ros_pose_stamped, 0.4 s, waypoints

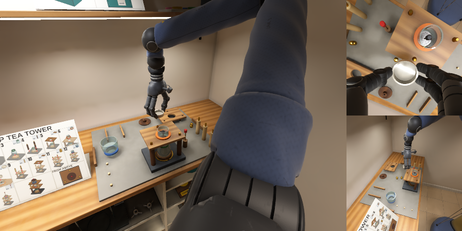R 500 -686 1054, 1 -1 -100, 18 98 -1, 48, tips 0 -36 176, 15 35 178, -15 35 178. Base. Head -62 32. Camera 95 -88 1482, 40 -75 -53, -88 -47 0
pose: {position: {x: 0.5004, y: -0.6858, z: 1.0541}, orientation: {x: 0.091, y: 0.996, z: -0.003, w: 0.004}}
gripper: {position: 0.0482}
thumb: {thumb_x: 0.0000, thumb_y: -0.0358, thumb_z: 0.1762}
index: {index_x: 0.0152, index_y: 0.0348, index_z: 0.1778}
middle: {middle_x: -0.0152, middle_y: 0.0350, middle_z: 0.1776}
base: {forward: 0.0000, left: 0.0000, turn_left: 0.000}
head: {pan: -1.083, tilt: 0.557}

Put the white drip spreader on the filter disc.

pose: {position: {x: 0.4424, y: -0.6262, z: 1.0763}, orientation: {x: 0.174, y: 0.985, z: -0.001, w: 0.000}}
gripper: {position: 0.0335}
thumb: {thumb_x: 0.0000, thumb_y: -0.0261, thumb_z: 0.1741}
index: {index_x: 0.0152, index_y: 0.0272, index_z: 0.1760}
middle: {middle_x: -0.0152, middle_y: 0.0275, middle_z: 0.1758}
base: {forward: 0.0003, left: 0.0004, turn_left: 0.001}
head: {pan: -1.080, tilt: 0.558}
